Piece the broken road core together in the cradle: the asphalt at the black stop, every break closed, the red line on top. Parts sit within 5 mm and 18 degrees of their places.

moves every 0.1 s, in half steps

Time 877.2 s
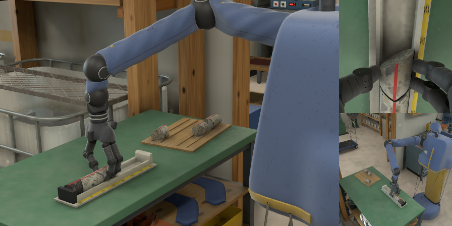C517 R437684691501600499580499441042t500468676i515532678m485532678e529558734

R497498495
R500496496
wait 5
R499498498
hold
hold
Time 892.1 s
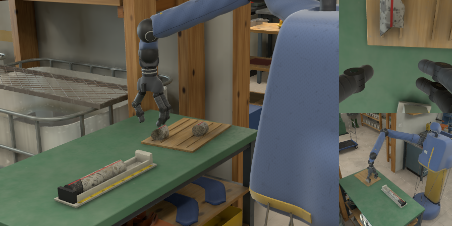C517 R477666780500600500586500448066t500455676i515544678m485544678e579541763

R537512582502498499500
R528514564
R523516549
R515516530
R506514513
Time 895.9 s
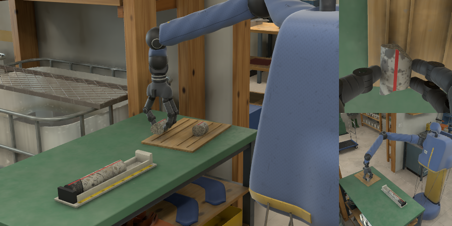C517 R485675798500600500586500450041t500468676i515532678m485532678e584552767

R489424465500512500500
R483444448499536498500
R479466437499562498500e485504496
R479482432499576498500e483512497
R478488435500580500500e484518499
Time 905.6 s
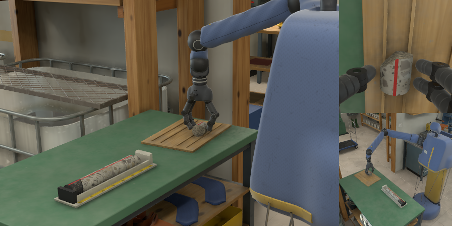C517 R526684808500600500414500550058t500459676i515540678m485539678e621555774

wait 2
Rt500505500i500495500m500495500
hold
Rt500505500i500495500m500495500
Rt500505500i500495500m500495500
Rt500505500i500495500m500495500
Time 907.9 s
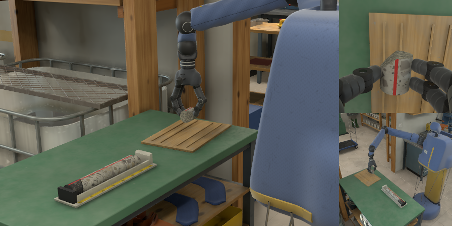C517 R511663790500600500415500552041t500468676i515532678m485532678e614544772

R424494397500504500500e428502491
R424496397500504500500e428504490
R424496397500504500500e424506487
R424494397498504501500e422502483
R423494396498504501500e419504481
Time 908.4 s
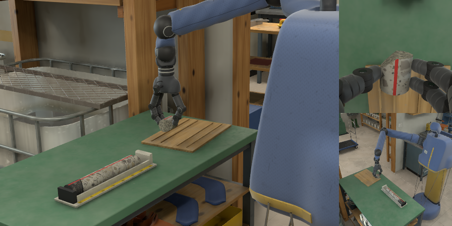C517 R491663762500600500417500556041t500468676i515532678m485532678e594544768

R424496397500504500500e418510479
R424500397500504500500e416512475
R430502405498504501500e422512474
R441504418e431510474
R453508434501502502500e442514478
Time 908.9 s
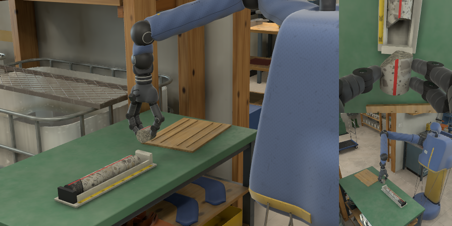C517 R473664739501600500419501559041t500468676i515532678m485532678e572545761

R461516446501502502500e450516481
R473518460
R484518477
R495512489
hold
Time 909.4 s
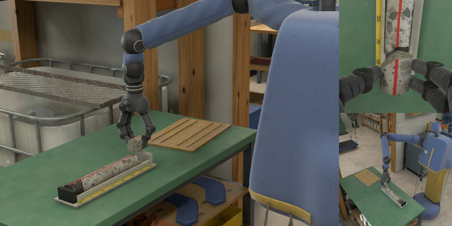C517 R465669728500600500419500559041t500468676i515532678m485532678e564548757

hold
hold
hold
R499502498
R497508499
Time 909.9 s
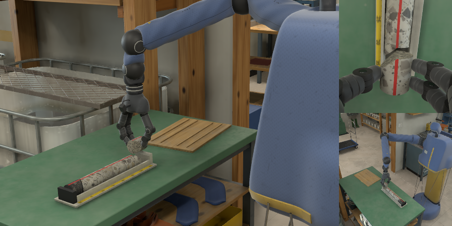C517 R465670728500600500419500559041t500468676i515532678m485532678e564549758

R498508496
R496504493
R498502492
R499504494
R500506496
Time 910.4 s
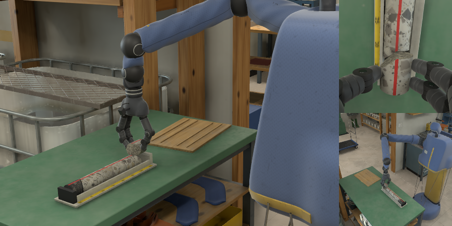C517 R464673727500600500419500559041t500468676i515532678m485532678e563550757

R501510497
R501518497
R501528497503500501500
R501528497
R500524496
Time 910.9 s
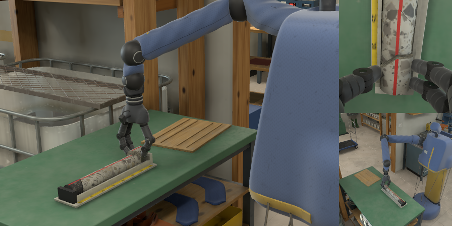C517 R464680727500600501419499559041t500468676i515532678m485532678e561555758

R500520496e493516499
R501516497e492510497
hold
R501498497
hold
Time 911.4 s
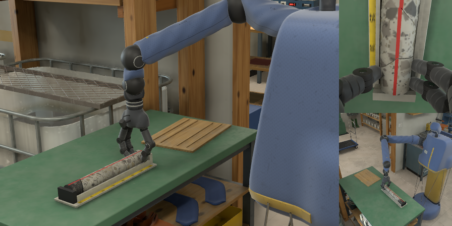C517 R464683727500600501419499559041t500468676i515532678m485532678e561556757

hold
Rt500512497i500490498m500490498
R499494498t500501500i500499500m500499500
Rt500499500i500501500m500501500
R501492497t500498500i500503500m500503500
R501484497t500497500i500504500m500504500
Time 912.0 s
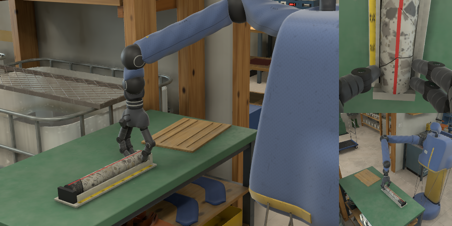C517 R464682727500600501419499559046t500465677i515534679m485534679e561556757

R501474497t500492500i500508500m500508500
R500458496t500490500i500509500m500509500
R500442496501500502500t500492500
R502426495505500511500e528460506
R506420495512500519500e550456515
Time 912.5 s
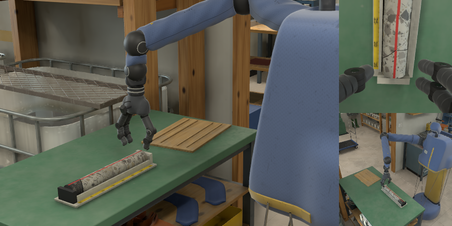C517 R464668727494600504420493559065t500455677i515543678m485543678e565549758

R513418491517502529500t500499500e569458521
R520424486521502537500e580466525
R525426483524500539500e581470524
R528430479524498539500e579478523
R529436478521498537500e566482516
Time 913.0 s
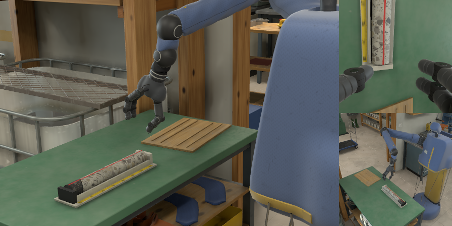C517 R470648724461589523429455554066t500455677i515544678m485544678e585539764

R526442480518500531500
R519458484512500519500
R511474490506500508500
R504488496
R501496497500500500500
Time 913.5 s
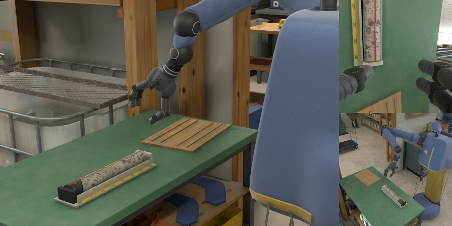C517 R473640722450581530436442550066t500455677i515544678m485544678e592535765

hold
hold
hold
hold
hold
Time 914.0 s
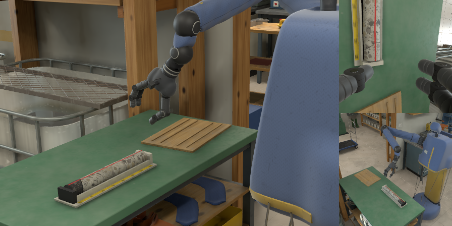C517 R473640722450581529436442550066t500455677i515544678m485544678e592535765

hold
hold
hold
hold
hold
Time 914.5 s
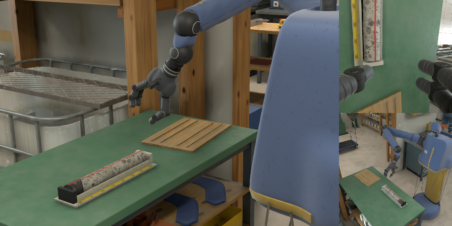C517 R473640722450581529436442550066t500455677i515544678m485544678e592535765

done
